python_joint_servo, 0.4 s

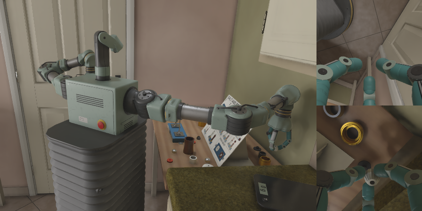R joints 118 92 -101 64 -146 131 -116, 282 -740 131, 0 0 -100, -77 -64 0, 18, tips 0 -15 144, 16 7 145, -17 8 145. L joints 94 73 -65 136 -121 139 104, 300 326 186, 0 0 -100, 1 100 0, 23, tips 0 20 147, 17 -10 147, -17 -10 147. Torso joints 297. Base. Camera -746 -647 605, 85 41 -33, 44 -89 4
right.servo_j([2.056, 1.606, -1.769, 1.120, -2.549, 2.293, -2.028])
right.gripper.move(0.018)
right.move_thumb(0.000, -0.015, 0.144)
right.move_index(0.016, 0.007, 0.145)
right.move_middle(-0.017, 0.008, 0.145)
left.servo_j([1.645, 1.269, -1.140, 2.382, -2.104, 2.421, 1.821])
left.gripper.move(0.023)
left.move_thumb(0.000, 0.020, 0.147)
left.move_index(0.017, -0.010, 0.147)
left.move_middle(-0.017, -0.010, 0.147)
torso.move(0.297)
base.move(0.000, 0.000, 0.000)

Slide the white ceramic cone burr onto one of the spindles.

right.servo_j([2.247, 1.414, -1.833, 1.096, -2.751, 2.617, -2.063])
right.gripper.move(0.003)
right.move_thumb(0.000, -0.015, 0.145)
right.move_index(0.011, 0.006, 0.143)
right.move_middle(-0.011, 0.007, 0.143)
left.servo_j([1.644, 1.270, -1.138, 2.383, -2.103, 2.420, 1.823])
left.gripper.move(0.024)
left.move_thumb(0.000, 0.020, 0.146)
left.move_index(0.018, -0.010, 0.147)
